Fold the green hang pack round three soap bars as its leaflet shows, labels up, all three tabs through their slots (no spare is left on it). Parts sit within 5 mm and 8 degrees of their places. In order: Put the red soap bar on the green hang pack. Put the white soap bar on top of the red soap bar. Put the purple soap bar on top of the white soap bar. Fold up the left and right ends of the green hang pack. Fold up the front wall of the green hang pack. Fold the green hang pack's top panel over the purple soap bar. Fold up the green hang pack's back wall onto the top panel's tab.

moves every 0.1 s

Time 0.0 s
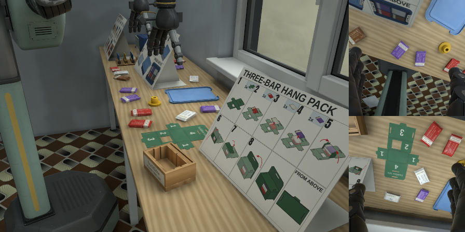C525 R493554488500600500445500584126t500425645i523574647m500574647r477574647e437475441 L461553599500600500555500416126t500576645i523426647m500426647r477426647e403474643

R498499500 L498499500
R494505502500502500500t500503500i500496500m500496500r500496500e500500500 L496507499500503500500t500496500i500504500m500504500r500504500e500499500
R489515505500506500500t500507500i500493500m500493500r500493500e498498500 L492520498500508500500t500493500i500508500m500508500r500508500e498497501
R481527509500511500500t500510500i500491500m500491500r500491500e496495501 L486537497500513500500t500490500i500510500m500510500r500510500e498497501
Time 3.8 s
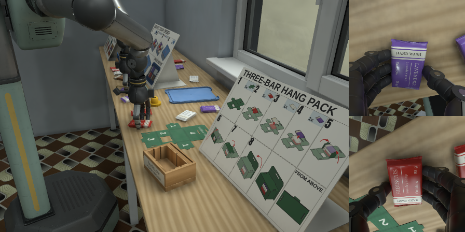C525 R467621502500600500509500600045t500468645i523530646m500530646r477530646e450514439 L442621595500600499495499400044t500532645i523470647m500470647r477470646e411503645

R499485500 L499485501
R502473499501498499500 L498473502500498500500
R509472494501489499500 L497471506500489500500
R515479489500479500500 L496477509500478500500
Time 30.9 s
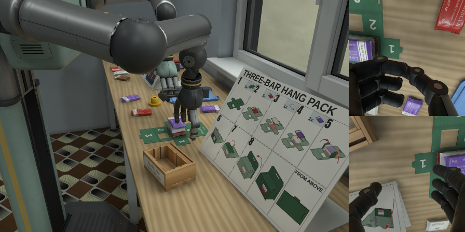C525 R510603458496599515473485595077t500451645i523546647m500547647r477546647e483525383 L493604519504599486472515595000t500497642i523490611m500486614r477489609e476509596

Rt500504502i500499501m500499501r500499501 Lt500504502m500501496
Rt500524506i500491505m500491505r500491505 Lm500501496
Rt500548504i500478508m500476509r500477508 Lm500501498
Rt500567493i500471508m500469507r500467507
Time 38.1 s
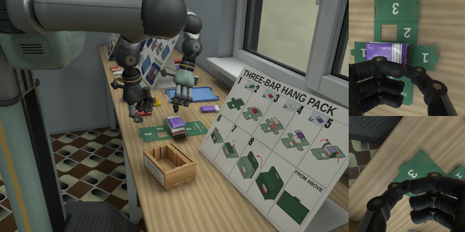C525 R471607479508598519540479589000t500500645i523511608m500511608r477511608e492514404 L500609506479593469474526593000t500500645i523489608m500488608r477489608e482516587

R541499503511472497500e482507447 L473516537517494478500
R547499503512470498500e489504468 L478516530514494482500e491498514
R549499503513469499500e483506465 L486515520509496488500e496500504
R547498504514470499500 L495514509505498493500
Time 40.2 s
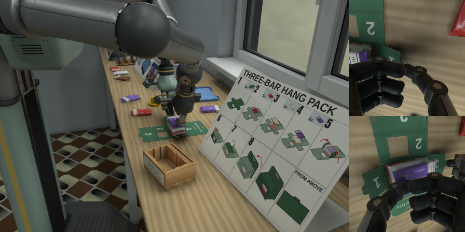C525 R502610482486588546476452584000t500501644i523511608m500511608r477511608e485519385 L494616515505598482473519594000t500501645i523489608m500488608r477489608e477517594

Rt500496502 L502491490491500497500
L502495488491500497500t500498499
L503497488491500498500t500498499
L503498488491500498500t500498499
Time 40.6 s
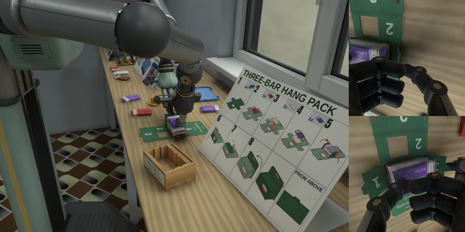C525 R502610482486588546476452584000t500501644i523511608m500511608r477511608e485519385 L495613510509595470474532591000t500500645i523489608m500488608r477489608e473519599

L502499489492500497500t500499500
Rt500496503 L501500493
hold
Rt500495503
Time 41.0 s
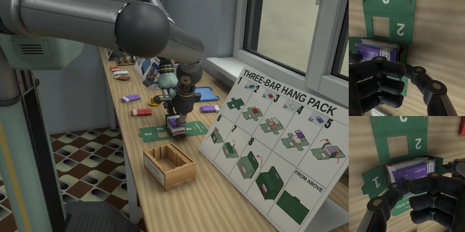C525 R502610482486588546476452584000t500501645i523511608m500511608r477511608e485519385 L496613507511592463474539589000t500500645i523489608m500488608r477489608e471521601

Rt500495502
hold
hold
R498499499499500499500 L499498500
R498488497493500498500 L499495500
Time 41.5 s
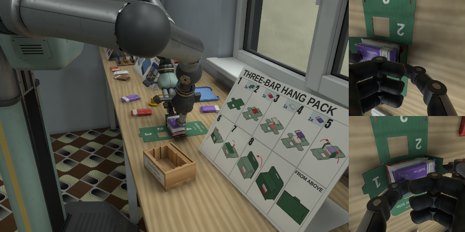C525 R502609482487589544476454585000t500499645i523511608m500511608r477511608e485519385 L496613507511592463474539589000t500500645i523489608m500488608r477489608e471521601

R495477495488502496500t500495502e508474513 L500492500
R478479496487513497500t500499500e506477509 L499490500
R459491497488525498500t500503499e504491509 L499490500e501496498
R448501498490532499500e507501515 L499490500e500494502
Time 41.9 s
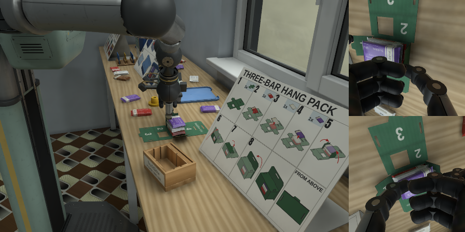C525 R491603480499596529497471596000t500498646i523511608m500511608r477511608e487511389 L496609507511592463474539589000t500500645i523489608m500488608r477489608e471519601

R443506499491535501500t500503499e511510526 L500491499499500501500e500493501
R443507501492535502500e514513538 L503492498499501504500
R449507501493532502500e515507546 L504495498499502506500
R460505501495525502500e512497544 L506496496499503509500
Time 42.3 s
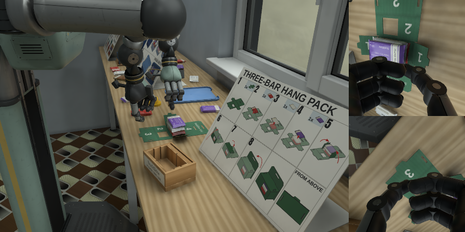C525 R469607480508598516543482588000t500500646i523511608m500511608r477511608e492514404 L497606506504592461474538588000t500500645i523489608m500488608r477489608e472516601

R473504500496517502500e508490536 L507498495499504512500
R485502499498509501500e504491521 L508499494499505513500
L508499493499505513500
R499500498500501500500 L507499493499505513500
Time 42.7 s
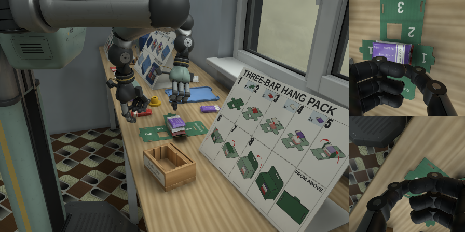C525 R464608480509599513553485583000t500500646i523511608m500511608r477511608e494511414 L501606504483590460473535590000t500500645i523489608m500488608r477489608e477515594

L507499493499505513500
L507499494499504512500
R499499500 L506499495499504510500
hold
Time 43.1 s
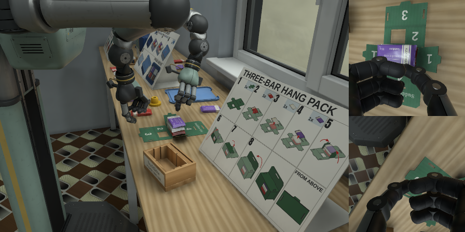C525 R464608480509599513554485583000t500500646i523511608m500511608r477511608e494511414 L503606501466585460473532591000t500500645i523489608m500488608r477489608e483516585

hold
L499499500500500500500
hold
hold
Lt500501500i500499501m500500501r500500501
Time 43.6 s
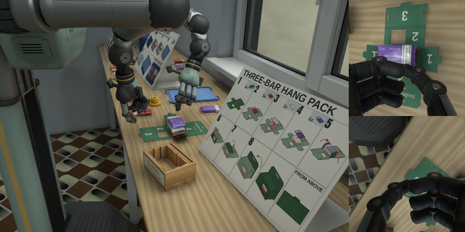C525 R464608480508599513554485583000t500500646i523511608m500511608r477511608e494511414 L503606502466585460473532591000t500500645i523489608m500488608r477489608e483516584

Lt500511504i500493513m500497511r500494513
Lt500536508i500467533m500481531r500467533
Lt500554506i500432530m500454537r500435532
Lt500563497i500422508m500445525r500424510
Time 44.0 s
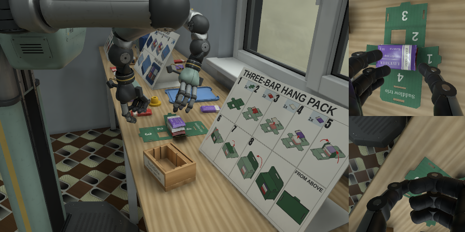C525 R464608480508599513554485583000t500500646i523511608m500511608r477511608e494511414 L503606501466585460473532591062t500537654i523441645m500457645r477442646e483516584

Lt500548492i500442488m500462508r500445491
Li500472485m500479499r500476489
Li500489492m500492498r500491493
Li500496497
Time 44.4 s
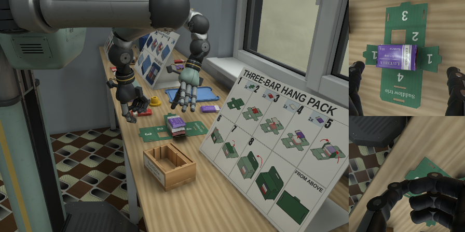C525 R464608480508599513554485583000t500500646i523511608m500511608r477511608e494511414 L503606501466585460473532591126t500574646i523398629m500427647r477404635e483516584

L499501499i500499499
R499503500 L499507497r500496497
R499507500 L500513495r500496496
R499509500 L501515494r500496496
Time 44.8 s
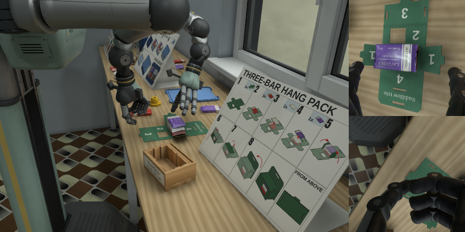C525 R464610480508599512554485583000t500500646i523511608m500511608r477511608e494513414 L504610500466585460473532591126t500575645i523398629m500426646r477400632e484518583

R500509500 L501513494
R500509499 L501507492501499500500i500499500
R499509499 L502500488503499501500r500499499
R499508500 L504497482507500502500
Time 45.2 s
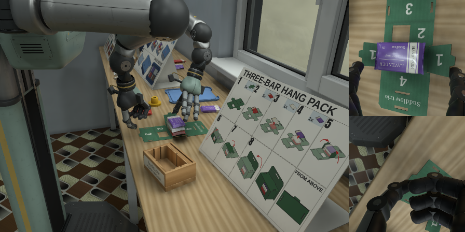C525 R464614480508599512554485583000t500500646i523511608m500511608r477511608e494516414 L505612496465586463472528592126t500575645i523397629m500426646r477398629e486520578

R500508500500500500500 L505498479511500503500
R500509499 L507502479512497503500
R499509499 L508506482512495503500
R499508500 L506510489512494504500
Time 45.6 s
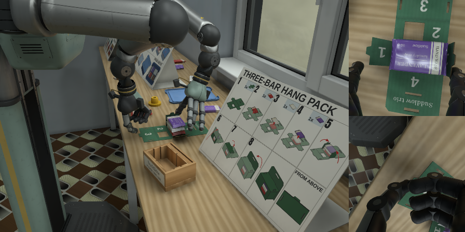C525 R464618480508599512554485583000t500500646i523511608m500511608r477511608e494520414 L508614488462589477467510594126t500575645i523397629m500426646r477398629e492519560

R499508500 L503511495513495505500
R500508500 L500510498511498504500
R500508500 L498506499508502502500t500501500
L495500504503505500500
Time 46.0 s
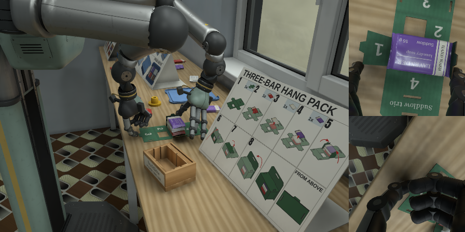C525 R465621480508599513554485583000t500501645i523511608m500511608r477511608e494523414 L509618488457590489465495594126t500576645i523397629m500426646r477398629e493520545

L492495508499507499500e501491504
R499501501 L492494511497505499500t500499500
L495494510496503499500
Rt500498501 L497496506m500501501
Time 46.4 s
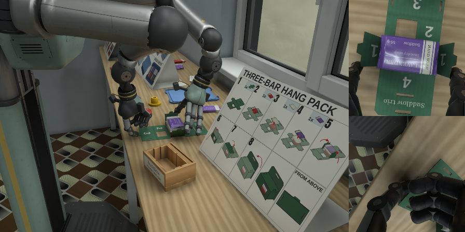C525 R465621480508599512554485583000t500501644i523511608m500511608r477511608e494523413 L506616492458590488472500596126t500576645i523397629m500425646r477398629e493517550

hold
hold
Rt500497501 Lt500498500
Lt500494500m500501500
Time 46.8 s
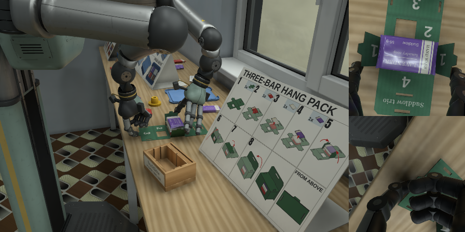C525 R465621480508599513554485583000t500501644i523511608m500511608r477511608e494523413 L506615492458590488472500596126t500574645i523397629m500425647r477398629e493517551

L500500500t500491500
Rt500497502 Lt500490500
Lt500490500
Rt500497502 L500500500t500491500
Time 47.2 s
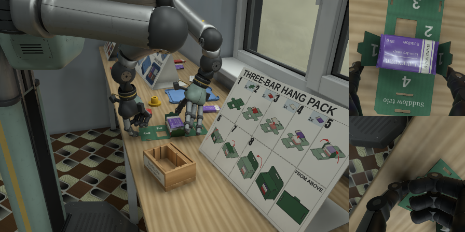C525 R465621480508599513554485583000t500501644i523511608m500511608r477511608e494523413 L506616492458590488472500596119t500563645i523397629m500426647r477398629e493517551

Lt500493500
Lt500494500
Rt500496502 L500500500
L500500500499500499500t500496500
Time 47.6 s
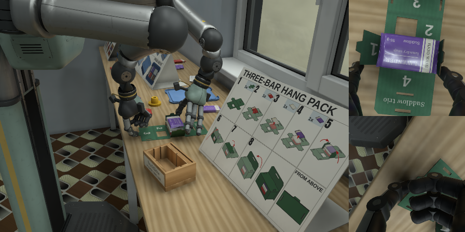C525 R465621480508599513554485583000t500501644i523511608m500511608r477511608e494523413 L507616492458590488472500596113t500557645i523397629m500426647r477398629e493517550

hold
Rt500496503 Lt500497500
Lt500506500i500501501m500505502r500501501
Lt500504501i500505504m500509503r500504503
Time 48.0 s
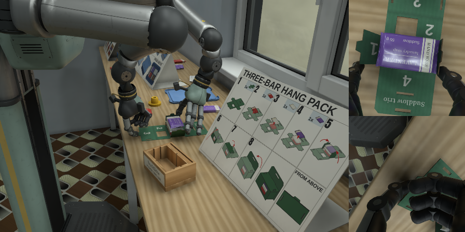C525 R465621480508599513554485583000t500501645i523511608m500511608r477511608e494523413 L507616492459590487472501596112t500557645i523398629m500428647r477398629e493517551

L500500500t500503501i500506505m500509503r500506505
Li500506505r500506505
Rt500495502 Li500506505r500506504
Li500506505r500507505
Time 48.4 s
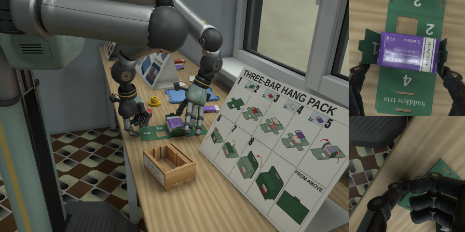C525 R465621480508599513554485583000t500501645i523511608m500511608r477511608e494523413 L507616492458590487472501596108t500560646i523405636m500434649r477406635e493517551

Li500505504r500506504
Li500502501m500502500
L498500499501500500500i500499499m500501500
Rt500495503 L497501495503501501500t500506500i500496497m500497499r500496497
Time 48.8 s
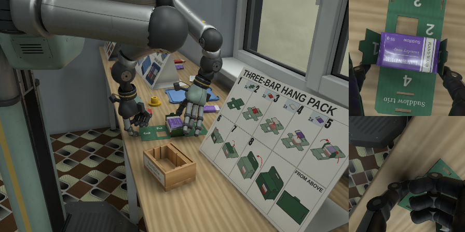C525 R465621480508599513554485583000t500500645i523511608m500511608r477511608e494523413 L507616491458590488472499596107t500560646i523410639m500435649r477410638e493517550

L497502492504502501500t500512500i500492494m500493498r500491494
L499504491505502501500t500513499i500492494m500492497r500491494
L499504493504502501500i500495496m500494498r500493495e501498472
L497502495503504501500t500506499i500496497r500495496e499496477
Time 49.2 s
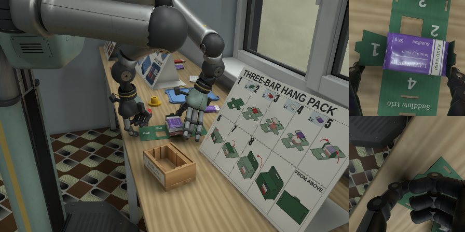C525 R465621480508599513554485583000t500500645i523511608m500511608r477511608e494523413 L507618488456590495475493597126t500573645i523403634m500427647r477400631e493517540

L497500497501505500500i500495496e501495484
L497499500i500495496
L498497504498501499500
Rt500494502 L497495508496500499500
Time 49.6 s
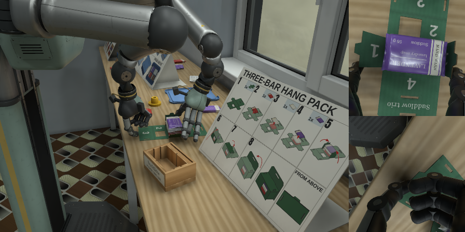C525 R465621480508599513554485583000t500501645i523511608m500511608r477511608e494523413 L506618489457590496479494598126t500576645i523399630m500426646r477397629e493515539

L497493510495499499500
L498493510496499499500i500498498
L498494508497499500500
Rt500495503
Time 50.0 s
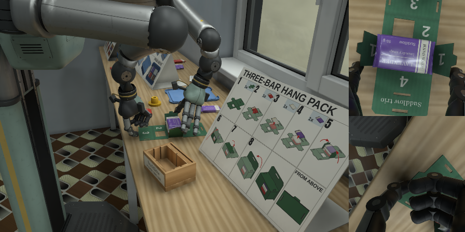C525 R465621480508599513554485583000t500500645i523511608m500511608r477511608e494523413 L505615492457590490477500597126t500576645i523399631m500426646r477397629e493514548

hold
hold
hold
hold
Lt500496500m500504500
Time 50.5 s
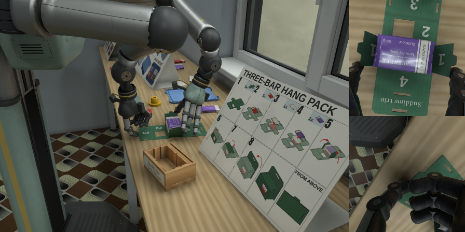C525 R465621480508599513554485583000t500500645i523511608m500511608r477511608e494523413 L505615492457590490477500597126t500576645i523399631m500426646r477397629e493514549

L499500500500501499500t500493500m500507500
Lt500490500m500510500
L499500500t500490499m500501500
L499501500500501500500t500491499m500497500
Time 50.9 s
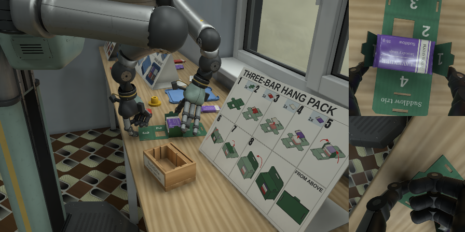C525 R465621480508599513554485583000t500500645i523511608m500511608r477511608e494523413 L505615492458590491478500598114t500566645i523399631m500434647r477397629e493514549

Lt500492500
L500500500t500493500
Lt500494500
L499500500500501500500t500494500
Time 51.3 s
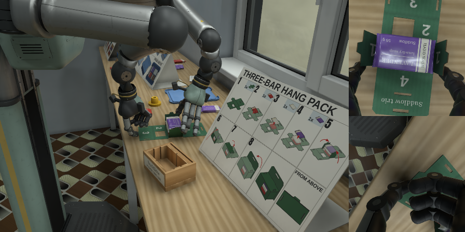C525 R465621480508599513554485583000t500500645i523511608m500511608r477511608e494523413 L506616492457590491479500598111t500558645i523399631m500429646r477397629e493514548

Lt500495500
L499500500t500496500
L499500500t500497500
L499501499500501499500t500497500
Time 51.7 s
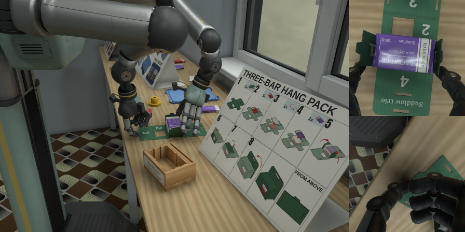C525 R465621480508599513554485583000t500500645i523511608m500511608r477511608e494523413 L506616492457590491480500598107t500554645i523399631m500429646r477397629e493514547

Lt500506501i500499499m500505502
Lt500503501i500501501m500511503r500503502
Rt500495503 Lt500500501i500505504m500514503r500507506
Lt500497501i500507506
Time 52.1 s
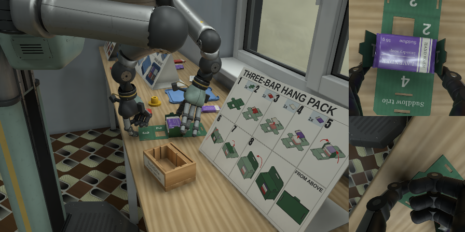C525 R465621480508599513554485583000t500500645i523511608m500511608r477511608e494523413 L506616492458590492480500598104t500557646i523400632m500435648r477399631e493514547

Lt500496500i500507505m500508501r500506505
Lt500496500i500506505m500506501r500506505
Lt500496500i500507504r500507505
Rt500494503 Lt500496500i500507504m500505500r500506504
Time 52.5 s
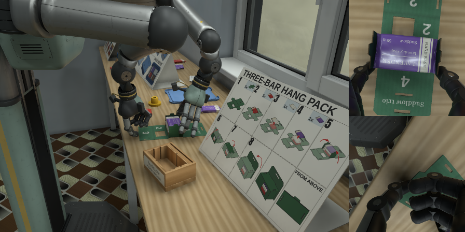C525 R465621480508599513554485583000t500500645i523511608m500511608r477511608e494523413 L506616492458590492481500598091t500553646i523409639m500444650r477408638e493514547

Lt500496500i500506503
R497500501 L499499501t500493500i500506503m500510500r500504502
R494499503 Lt500492500i500506503m500511500r500504502
R492498506500503501500 L499499502t500490500i500506503m500514500r500504502
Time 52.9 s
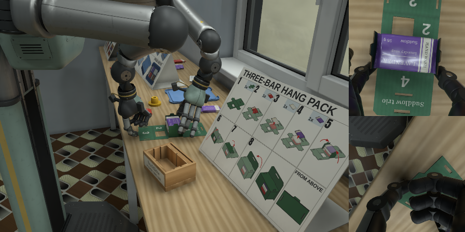C525 R464621480508599513554485583000t500499646i523511608m500511608r477511608e494523415 L506616492458590492481500598088t500552646i523417643m500446649r477414641e493514547

R492499511500509501500 Lt500489499i500505502r500505503
R494501512500511500500t500497502e501501521 L499499502t500489499m500515499r500505502
R496502507t500498501e500499514 Lr500504502
R498502503500502500500t500499501e499502504 Lm500517500
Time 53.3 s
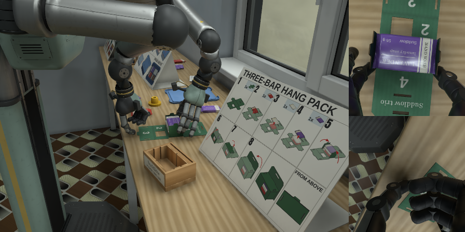C525 R462621484509599511563485576000t500498647i523511608m500511608r477511608e494523421 L506616492458590492481500598087t500550645i523422645m500445648r477420644e493514548

Lr500503501
Rt500499500
Rt500499500 L499499500
hold
R500501501t500499500
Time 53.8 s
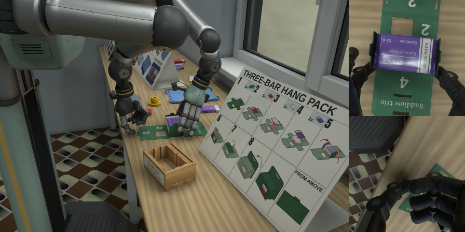C525 R462621484509599512563485576000t500499646i523511608m500511608r477511608e494523421 L506617492458590492481500598087t500550645i523423645m500445648r477423645e493514548

R503500502500501499500t500500501 L499500500
R506499503
R506499503t500501500
R504500501
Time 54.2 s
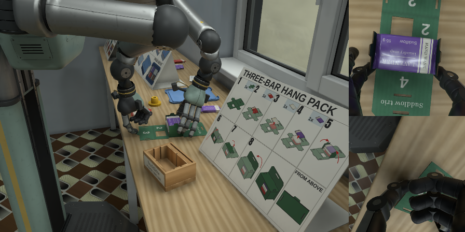C525 R464621485510599511564485576000t500499646i523511608m500511608r477511608e494523421 L506617492458590492481500598087t500550645i523423645m500445648r477423645e493514548

R502500500
R502499500
R501497500t500502499 L498500500
R501496500
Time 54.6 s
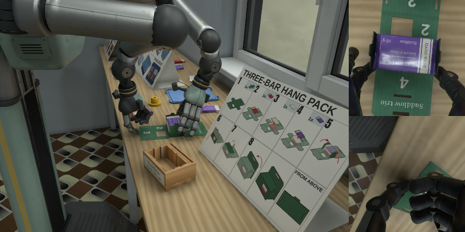C525 R465620485510599511564485576000t500498646i523511608m500511608r477511608e494522421 L506617492458590492480500598087t500550645i523423645m500445648r477423645e493514548

Rt500503498
Rt500504498
hold
Rt500504498
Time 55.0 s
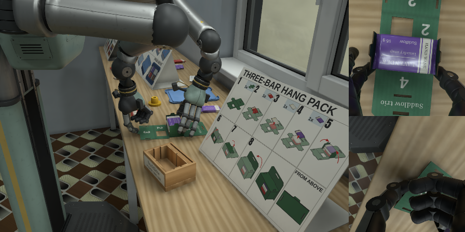C525 R465620485509599511564485576000t500498646i523511608m500511608r477511608e495522421 L506617492458590492480500598087t500550645i523423645m500445648r477423645e493514548

R501496500t500505497 Lt500492500m500514501
R503490501 Lt500493500m500512501
R505486501t500505497 Lt500494500m500511501
R506485501 Lt500495500m500510501
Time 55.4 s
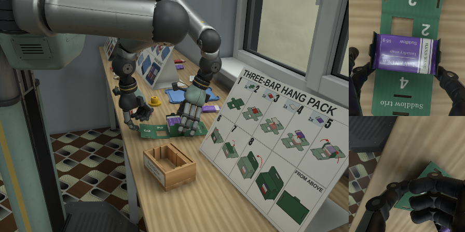C525 R465617485509599511564485576000t500499645i523511608m500511608r477511608e495520420 L506617492458590492480500598088t500550645i523423645m500445648r477423645e493514548

R508485502t500505498 L497500500500500501500
R509483502502500497500t500506498 L497500500499500503500
R510481501505500495500 L498501500499500505500t500495500m500509501
R510481501507500494500t500505498 L498501500499500506500
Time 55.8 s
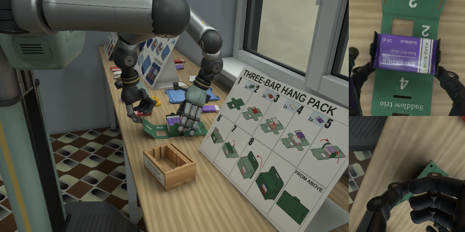C525 R469610486513598515563480575000t500501644i523511608m500511608r477511608e495515417 L506617493455589491480500598088t500551645i523423645m500445648r477423645e493515546

R511482502507499493500 L498501500499500507500
R512484502505497492500t500502499 L498500500499500507500
R514486502503494490500t500501499 L499500500499500507500
R514488503501492489500t500499500e500490499 L500500500498500507500
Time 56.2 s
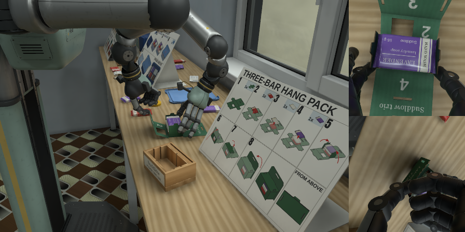C525 R475603486523594523556467576000t500504644i523511608m500511608r477511608e494511412 L506617492446583489481500598088t500551645i523423645m500445648r477423645e493517540

R514490503498489487500e501486509 L500500501499500506500
R515493503494485485500t500498501e501474525 L499500501499500505500
R514497503490482482500t500498501e500471539 L498499500499500504500
R513499504487479479500t500498501e497471552
